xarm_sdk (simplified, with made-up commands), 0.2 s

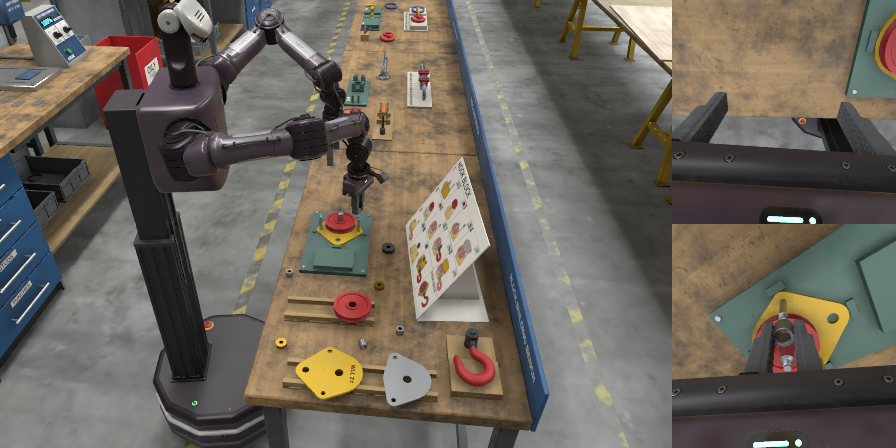R 519 -16 968, 0 0 -100, -59 -81 0, 18. L 459 231 1027, -1 0 -100, -23 -97 0, 110. Base. Camera 371 -1364 1920, 5 80 -60, 100 -7 -1
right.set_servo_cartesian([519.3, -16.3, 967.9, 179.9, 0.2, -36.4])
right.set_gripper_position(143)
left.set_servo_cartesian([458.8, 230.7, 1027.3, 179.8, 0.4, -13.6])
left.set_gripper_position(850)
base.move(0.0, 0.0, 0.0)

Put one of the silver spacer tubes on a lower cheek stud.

right.set_servo_cartesian([520.6, -16.6, 957.5, 180.1, -0.1, -36.6])
right.set_gripper_position(59)
left.set_servo_cartesian([458.9, 230.8, 1027.2, 179.9, 0.4, -13.6])
base.move(0.0, -0.1, 0.0)
